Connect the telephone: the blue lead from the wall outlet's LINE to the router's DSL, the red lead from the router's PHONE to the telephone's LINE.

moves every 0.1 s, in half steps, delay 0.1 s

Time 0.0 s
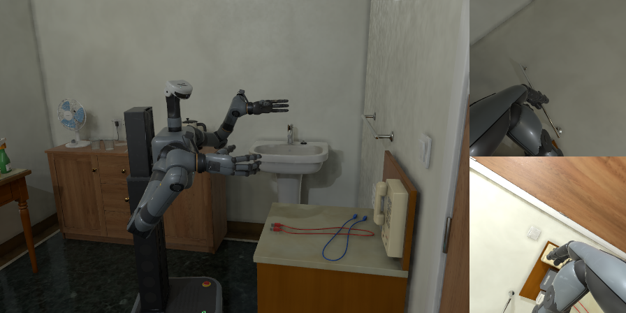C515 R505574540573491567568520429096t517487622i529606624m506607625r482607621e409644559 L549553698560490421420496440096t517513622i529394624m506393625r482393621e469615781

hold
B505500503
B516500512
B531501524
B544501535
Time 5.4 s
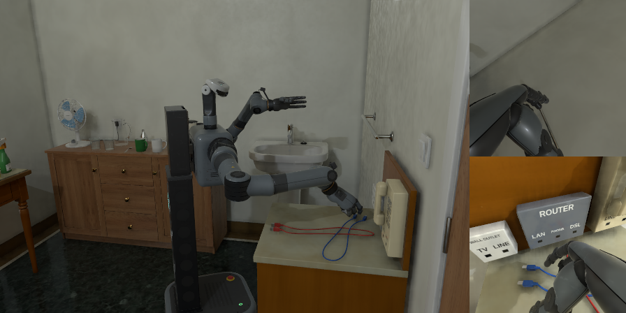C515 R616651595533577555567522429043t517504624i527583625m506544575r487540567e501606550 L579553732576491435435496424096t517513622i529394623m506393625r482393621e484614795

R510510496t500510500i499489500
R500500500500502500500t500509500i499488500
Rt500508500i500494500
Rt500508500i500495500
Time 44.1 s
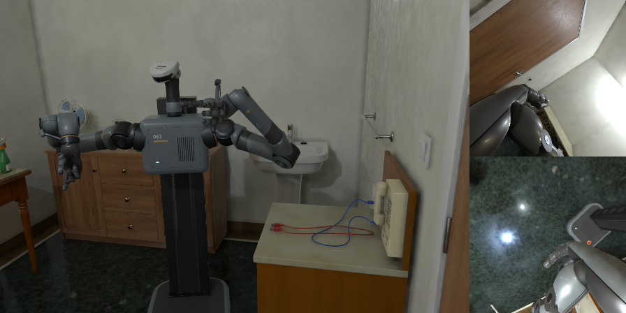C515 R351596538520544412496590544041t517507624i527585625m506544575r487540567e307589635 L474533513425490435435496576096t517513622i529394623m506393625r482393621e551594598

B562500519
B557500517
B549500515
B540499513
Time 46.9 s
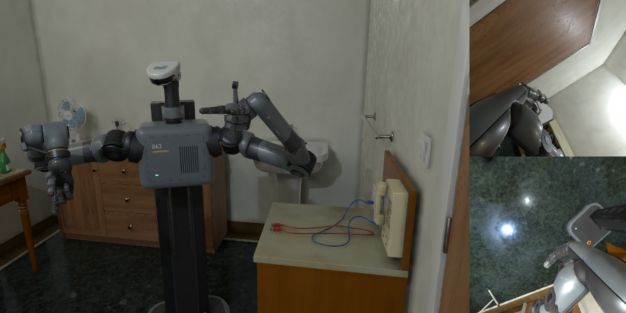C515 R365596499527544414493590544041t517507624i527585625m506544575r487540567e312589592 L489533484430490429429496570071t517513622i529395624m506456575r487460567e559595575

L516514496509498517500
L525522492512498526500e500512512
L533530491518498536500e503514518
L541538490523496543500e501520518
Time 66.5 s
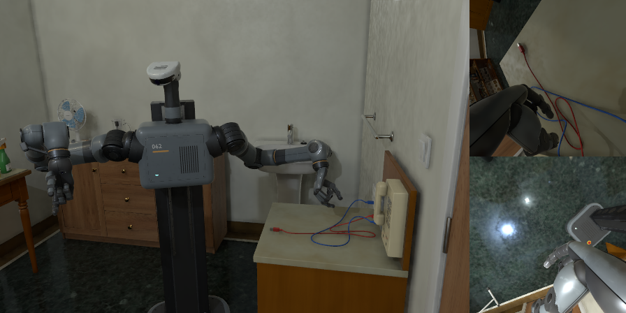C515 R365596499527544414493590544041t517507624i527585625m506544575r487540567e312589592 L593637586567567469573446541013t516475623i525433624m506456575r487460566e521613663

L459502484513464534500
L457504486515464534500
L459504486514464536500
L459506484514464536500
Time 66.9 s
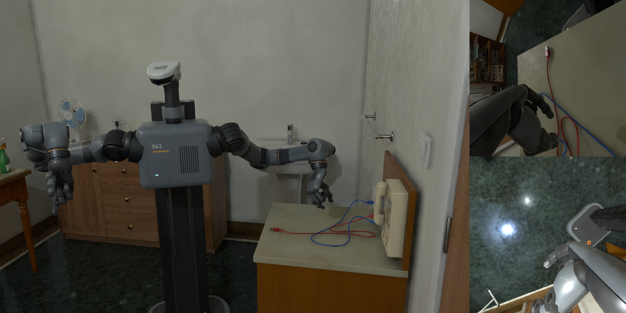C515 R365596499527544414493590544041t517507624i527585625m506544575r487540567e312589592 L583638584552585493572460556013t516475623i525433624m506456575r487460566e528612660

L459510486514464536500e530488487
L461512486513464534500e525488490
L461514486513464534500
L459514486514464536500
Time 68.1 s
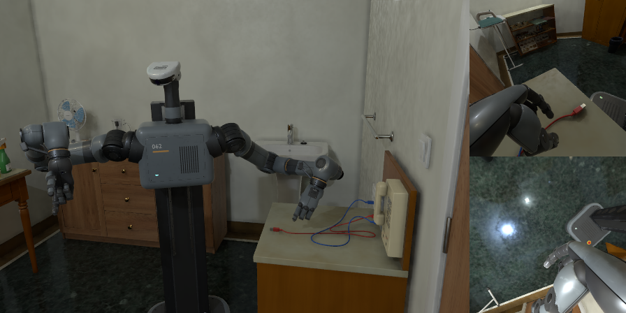C515 R365596499527544414493590544041t517507624i527585625m506544575r487540567e312589592 L555649576464588531531480593013t516475623i525433624m506456575r487460566e534614654

L469520493511470529500
L475514494507478521500
L485508496504488512500
hold
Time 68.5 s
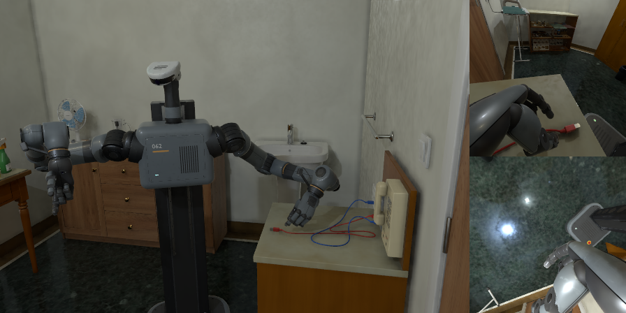C515 R365596499527544414493590544041t517507624i527585625m506544575r487540567e312589592 L548653574443577527516478596013t516475623i525433624m506456575r487460566e531617654

hold
L500500500500500500500
L498500502
L489506506500498500500
L479514511
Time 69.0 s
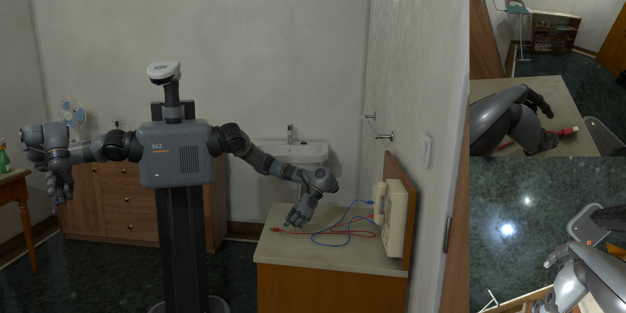C515 R365596499527544414493590544041t517507624i527585625m506544575r487540567e312589592 L547653575442577527515478596013t516475623i525433624m506456575r487460566e529617655

L470520515500498500500
L468524517500496500500
L476526512
L487524506
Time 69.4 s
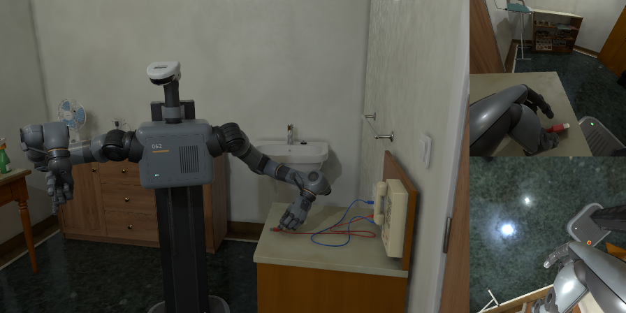C515 R365596499527544414493590544041t517507624i527585625m506544575r487540567e312589592 L541658578441577526513478597013t516475623i525433624m506456575r487460566e523618659

L494520503
L498516502
hold
L500502500
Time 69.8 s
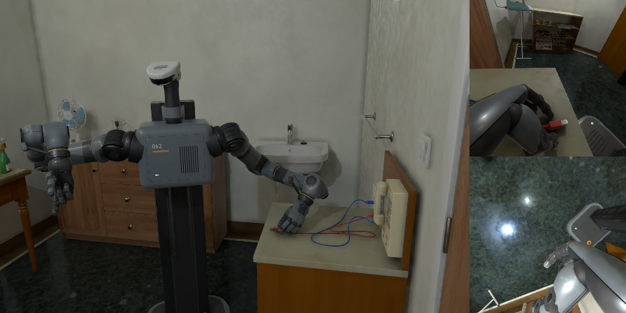C515 R365596499527544414493590544041t517507624i527585625m506544575r487540567e312589592 L540661578441576526513478597013t516475623i525433624m506456575r487460566e522618659

L500502500i500499501
hold
Lt501498501i500500501
Lt501499500i500501500
L500500500t501493499i500506498m500500499r500500499
Lt501487497i499513496m500500497r500500497
L500502500t502481495i499518494
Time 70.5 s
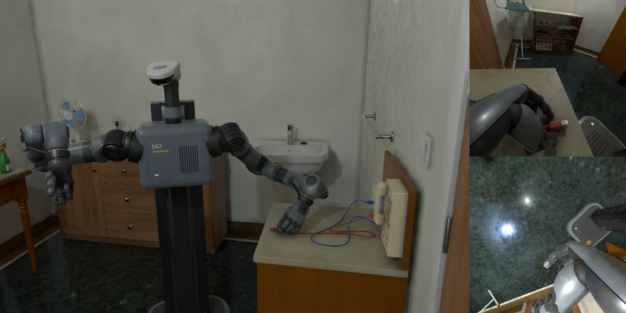C515 R365596499527544414493590544041t517507624i527585625m506544575r487540567e312589592 L540661578441577525513478597007t517471623i525438624m506456574r487460566e522618659

Lt501488497i499511497m500500497r500500497
L500500500t501488496i499511496m500500497r500500497
Lm500500497
Lt502485495i499514495m500500497r500500497
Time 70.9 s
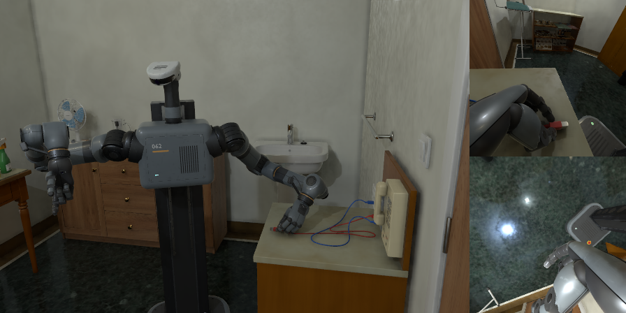C515 R365596499527544414493590544041t517507624i527585625m506544575r487540567e312589592 L540661578441577526513478597000t516465622i524443623m506456570r487460562e522618659

L500500500m500500497
L500492500m500500497r500499497
L500480500t504485495i499515494m500500497
L500462500
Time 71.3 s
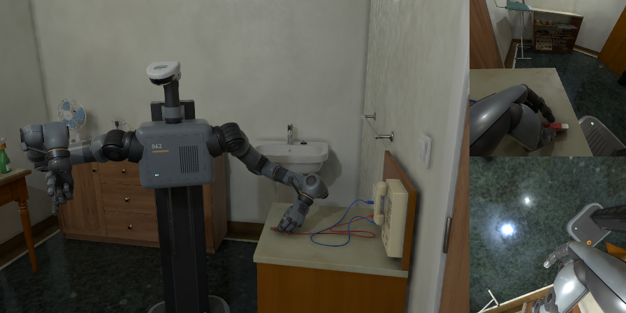C515 R365596499527544414493590544041t517507624i527585625m506544575r487540567e312589592 L540660578441577526513478597000t515464622i524443624m506456566r487459559e523618659

L500450500t505485495i499516493m500499498r500499498e505494503
L498464500
hold
hold
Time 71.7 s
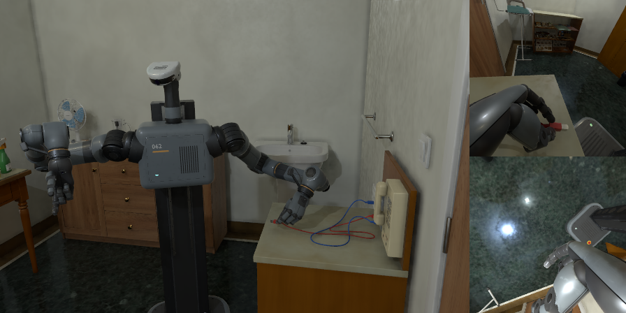C515 R365596499527544414493590544041t517507624i527585625m506544575r487540567e312589592 L540652578441577526513478597000t515464622i524443624m506455564r487458556e523617659

hold
L509492495497510492500
L518482487495520481500
L528474482491528471500
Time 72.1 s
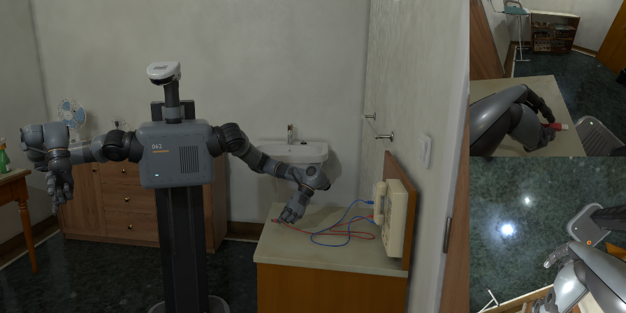C515 R365596499527544414493590544041t517507624i527585625m506544575r487540567e312589592 L542651577448581528518479596000t515464622i524443624m506455564r487458556e526616658

L531472477491534465500
L533470477490536463500
L533468479490536463500
L533470479488538463500
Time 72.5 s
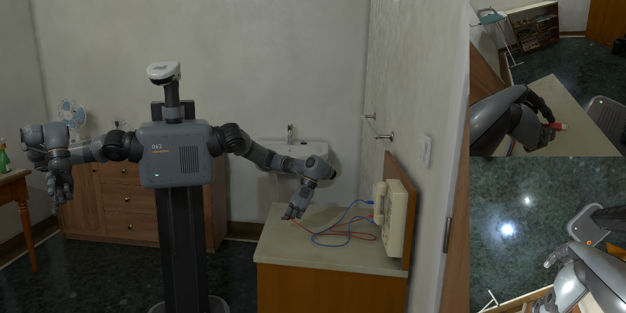C515 R365596499527544414493590544041t517507624i527585625m506544575r487540567e312589592 L550645573479593532537478590000t515464622i524443624m506455564r487458556e535611655

L533470479488538463500t506485495i499517493m500500499r500499500
L533472479490536463500
L533472479490536463500
L531474481490536463500
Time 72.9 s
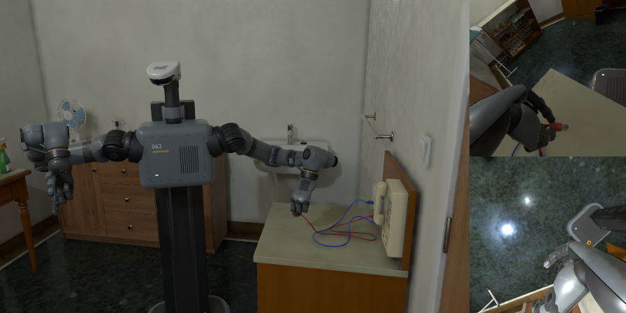C515 R365596499527544414493590544041t517507624i527585625m506544575r487540567e312589592 L558639568514596525554471579000t516465622i524444624m506455563r486457556e541607652

L533476481488538461500
L535480480488538461500
L535484480490536463500
L535490480490536463500
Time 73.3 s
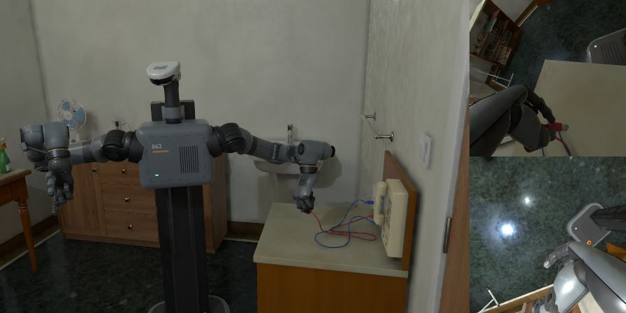C515 R365596499527544414493590544041t517507624i527585625m506544575r487540567e312589592 L567634563545589510564460566000t516465622i524444624m506455563r486457556e543604652

L538496482490536463500
L540500482490538463500
L540502482488538463500
L541508479488538463500
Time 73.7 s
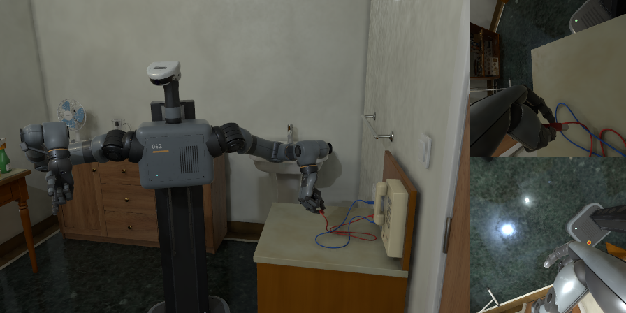C515 R365596499527544414493590544041t517507624i527585625m506544575r487540567e312589592 L576633558567573487567446550000t516465622i524444624m506455563r486457556e542603654

L543512479490536461500
L543518479490536461500
L543522479488538463500
L546526481488538463500
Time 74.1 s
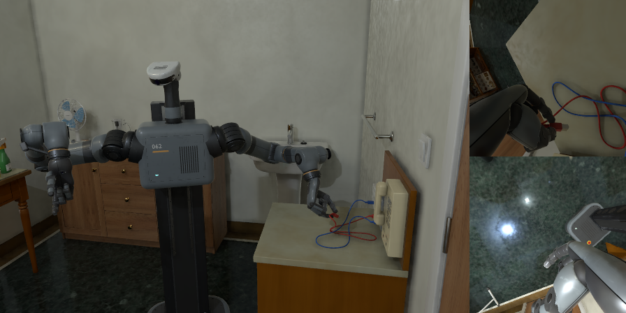C515 R365596499527544414493590544041t517507624i527585625m506544575r487540567e312589592 L587637552578547459561429536000t516465622i524444624m506455563r486457556e537606657

L550530480490536463500
L549532478490536463500
L549532476488538463500
L549532476488538463500
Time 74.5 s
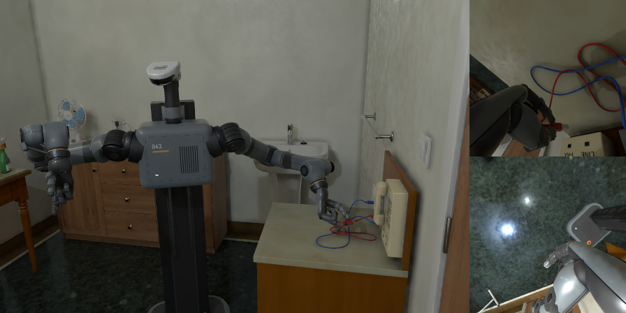C515 R365596499527544414493590544041t517507624i527585625m506544575r487540567e312589592 L598642546573522436548416526000t516465622i524444624m506455563r486457556e534609658

L549530478488538463500
L544528483491532467500
L534522487492522475500
L517512491494512487500t506484495i498517492
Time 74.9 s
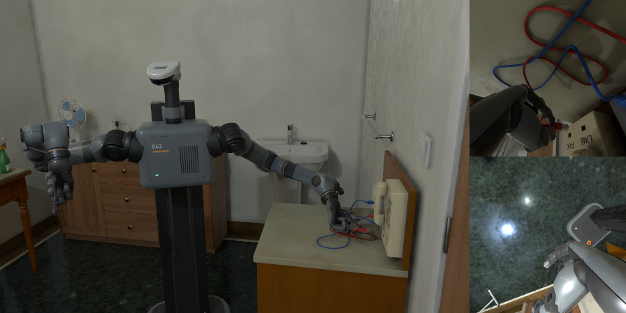C515 R365596499527544414493590544041t517507624i527585625m506544575r487540567e312589592 L606647542562503421534409523000t516465622i524444624m506455563r486457556e533615654

L506504497
hold
hold
L512504496504502497500
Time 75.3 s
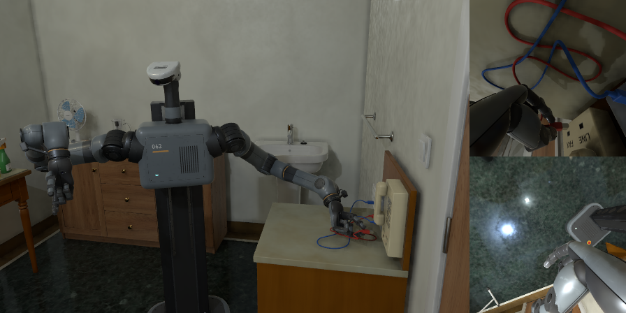C515 R365596499527544414493590544041t517507624i527585625m506544575r487540567e312589592 L606647542561502421533409524000t517465623i524444624m506455563r486457556e532617653

L525508492508502497500
L531508491508502497500
L527508492507500495500
L517504495
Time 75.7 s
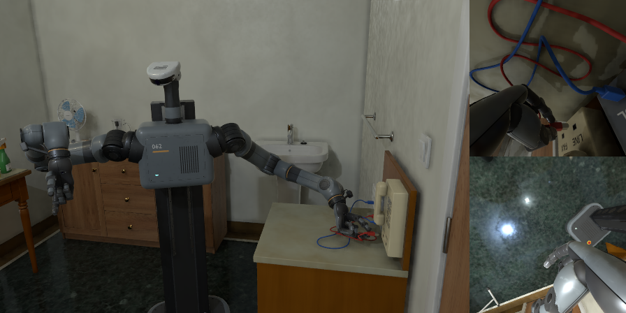C515 R365596499527544414493590544041t517507624i527585625m506544575r487540567e312589592 L612649541560504420531407518000t517465623i524444624m506455563r486457556e536616650

hold
Lt502482494i499516493
hold
hold
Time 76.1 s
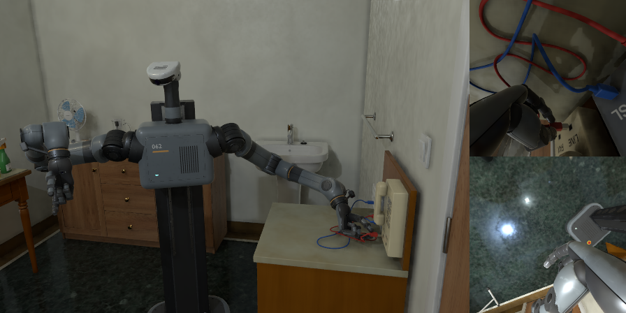C515 R365596499527544414493590544041t517507624i527585625m506544575r487540567e312589592 L613649540560504420530406518000t515464623i524444624m506455563r486457556e537616649

L502500500498502500500
L506500499498502498500
L506500499498500498500
L504502499
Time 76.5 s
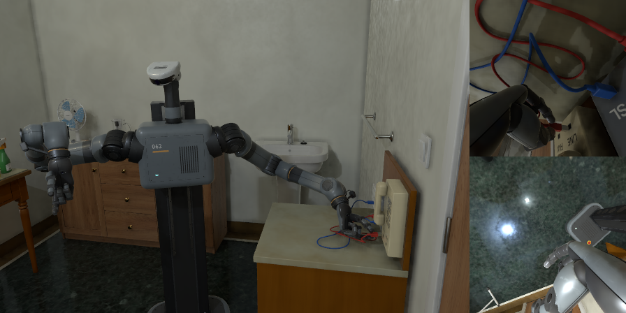C515 R365596499527544414493590544041t517507624i527585625m506544575r487540567e312589592 L614648540560503420530406519000t515464623i524444624m506455563r486457556e537617649

L504502497
L503500495
L501498496494500499500
L502500498492500499500
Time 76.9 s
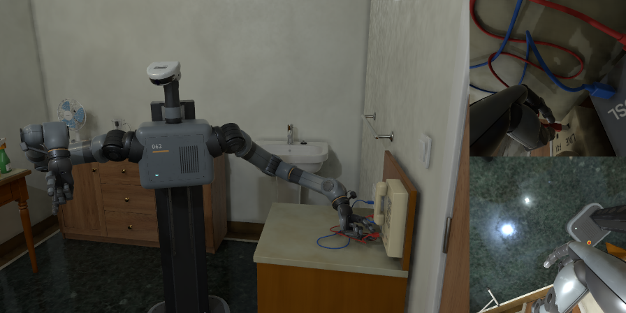C515 R365596499527544414493590544041t517507624i527585625m506544575r487540567e312589592 L614648539560501420529407521000t515464623i524444624m506455563r486457556e537618648

L502500502502500500500
L504498501516500500500
L504498499510500498500
L504500499496500501500
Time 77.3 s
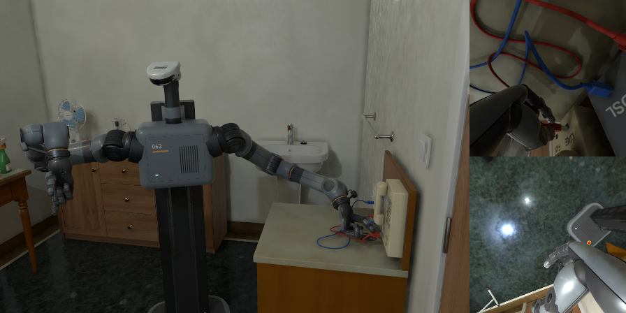C515 R364596499527544414493590544041t517507624i527585625m506544575r487540567e312589592 L615648540560505420529406516000t514464622i524444624m506455563r486457556e539615648

L504502499
hold
hold
L502500498497500505500
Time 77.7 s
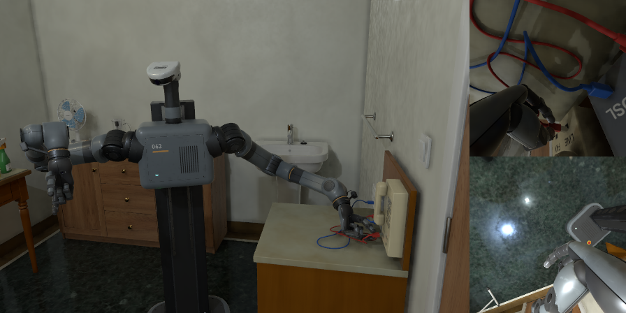C515 R364596499527544414493590544041t517507624i527585625m506544575r487540567e312589592 L615649540560503420530406519000t514464622i524444624m506455563r486457556e538617648

L500498498493500509500
L498498500492498513500
L496500503490498516500
L496500503491498518500
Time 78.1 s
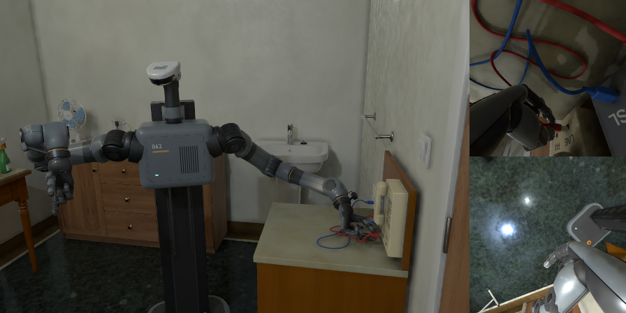C515 R365596499527544414493590544041t517507624i527585625m506544575r487540567e312589592 L614649540560504420538411524000t514464622i524444624m506455563r486457556e536618647

L496498503491500518500
L494498503492500515500
L496500503494500511500
hold
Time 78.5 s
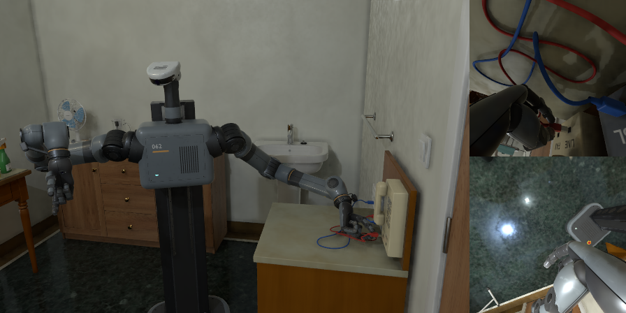C515 R365596499527544414493590544041t517507624i527585625m506544575r487540567e312589592 L613648540560506420547417529000t514464622i524444624m506455563r486457556e535620647

hold
hold
L502500498500498500500
L506500497500498498500
L506500499
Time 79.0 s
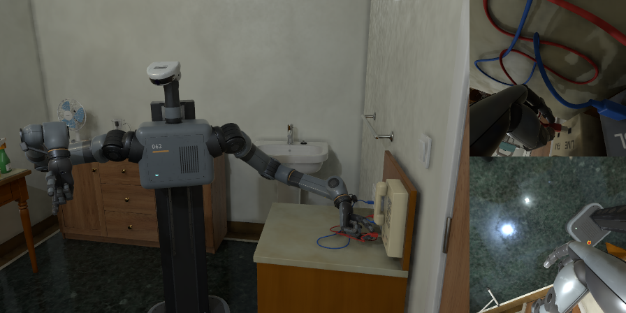C515 R365596499527544414493590544041t517507624i527585625m506544575r487540567e312589592 L614648540560505420547417530000t514464622i524444624m506455563r486457556e536620646

L504502499
L503500495
L501500494
L501500496494498501500
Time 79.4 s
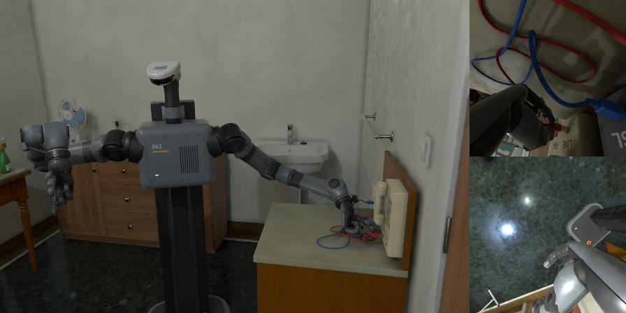C515 R365596499527544414493590544041t517507624i527585625m506544575r487540567e312589592 L615648540560505420547417530000t514464622i524444624m506455563r486457556e536620646

L502500500492498501500
L504498501504500499500
L504498501516502500500
L504500499510500498500
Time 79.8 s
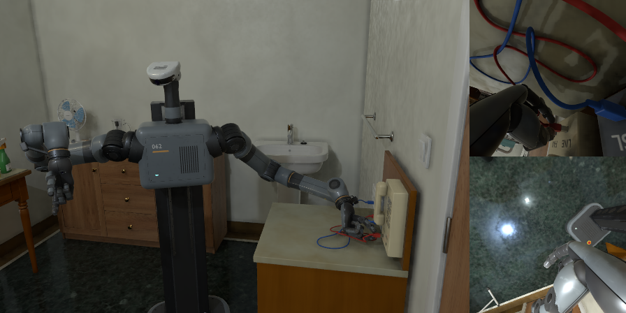C515 R365596499527544414493590544041t517507624i527585625m506544575r487540567e312589592 L615648540561505421547417530000t514464622i524444624m506455563r486457556e537619646

L504502499496500501500
hold
L502500500
hold
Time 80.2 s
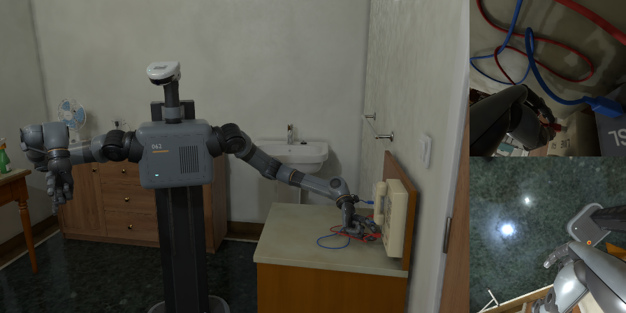C515 R364596499527544414493590544041t517507624i527585625m506544575r487540567e312589592 L616649540560506420547417530000t514464622i524444624m506455563r486457556e537620645

hold
L507502505496518501500t506477491i498523489
L514504510494532503500t506475490i498524488
L517502507494526511500i498525487
